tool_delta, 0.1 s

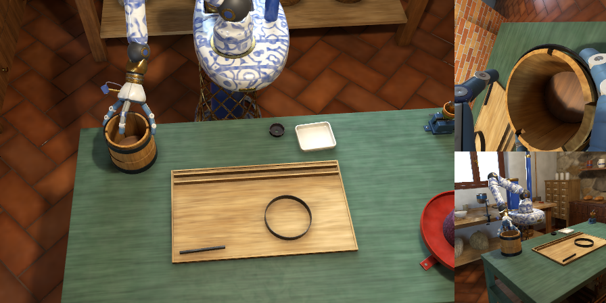R -325 1284 919, -17 61 -77, 7 79 61, 137, tips 0 -58 149, 82 27 141, -81 26 142. Base. Camera 1442, 0 84 54, 100 0 0

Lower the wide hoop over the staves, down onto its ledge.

R500498499500501499485t500500500i454493507m547494507 B500500500
